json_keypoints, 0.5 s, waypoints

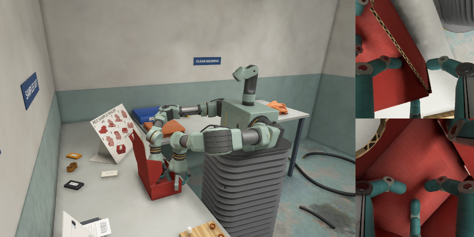R 518 -20 3, 2 33 -94, 91 38 16, 33, tips 0 -24 128, 23 13 132, -18 12 129. L 443 91 40, 6 1 -100, -99 -14 -6, 46, tips 0 31 138, 29 -17 140, -25 -13 138. Base. Camera 719 946 701, -29 -90 -33, -95 30 2
{"right": {"points": [515.2, -59.6, 116.8, 494.1, -30.1, -0.6, 542.2, -10.2, 7.6], "thumb": [0.0, -24.3, 128.4], "index": [23.2, 13.3, 132.2], "middle": [-18.5, 12.0, 128.7]}, "left": {"points": [436.8, 90.6, 160.1, 410.8, 87.0, 38.4, 476.2, 95.9, 42.1], "thumb": [0.0, 31.0, 138.4], "index": [29.4, -16.7, 140.2], "middle": [-25.0, -13.1, 138.2]}, "base": [0.0, 0.0, 0.000]}

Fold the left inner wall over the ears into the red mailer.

{"right": {"points": [514.7, -60.5, 103.1, 491.8, -31.4, -14.7, 545.0, -9.4, -5.2], "thumb": [0.0, -26.5, 132.4], "index": [22.7, 13.7, 132.6], "middle": [-23.6, 13.9, 132.7]}, "left": {"points": [434.1, 94.2, 152.3, 414.8, 96.5, 31.2, 465.9, 95.0, 33.8], "thumb": [0.0, 25.0, 132.3], "index": [17.2, -10.0, 127.6], "middle": [-21.3, -12.2, 132.3]}, "base": [-0.1, -0.1, 0.000]}
